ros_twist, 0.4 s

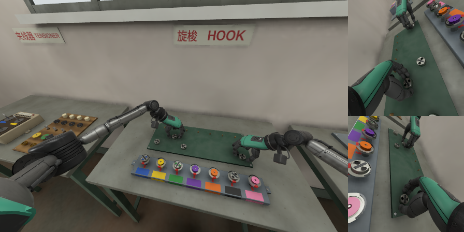R 506 -211 25, -1 1 -100, 53 85 0, 36, tips 15 22 124, 24 72 125, 6 72 125, -10 40 66, -21 39 59. L 566 120 25, 0 0 -100, -30 95 0, 36, tips 15 -22 125, 24 -72 126, 6 -73 126, -10 -40 66, -22 -39 59. Base. Camera 128 19 523, 76 18 -62, 21 -98 -2

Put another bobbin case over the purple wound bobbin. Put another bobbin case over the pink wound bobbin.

right_twist: {linear: {x: 0.000, y: 0.000, z: -0.001}, angular: {x: 0.00, y: 0.00, z: 0.02}}
right_gripper: {position: 0.024}
right_thumb: {thumb_x: -0.001, thumb_y: 0.020, thumb_z: 0.000}
right_index: {index_x: 0.000, index_y: -0.020, index_z: 0.000}
right_middle: {middle_x: 0.000, middle_y: -0.019, middle_z: 0.000}
right_ring: {ring_x: 0.000, ring_y: 0.000, ring_z: 0.000}
right_little: {little_x: 0.000, little_y: 0.000, little_z: 0.000}
left_twist: {linear: {x: 0.000, y: 0.001, z: -0.001}, angular: {x: 0.00, y: 0.00, z: -0.02}}
left_gripper: {position: 0.020}
left_thumb: {thumb_x: 0.000, thumb_y: -0.026, thumb_z: 0.000}
left_index: {index_x: 0.000, index_y: 0.025, index_z: 0.000}
left_middle: {middle_x: 0.000, middle_y: 0.024, middle_z: 0.000}
left_ring: {ring_x: 0.000, ring_y: 0.000, ring_z: 0.000}
left_little: {little_x: 0.000, little_y: 0.000, little_z: 0.000}
cmd_vel: {linear: {x: 0.000, y: 0.000}, angular: {z: 0.000}}
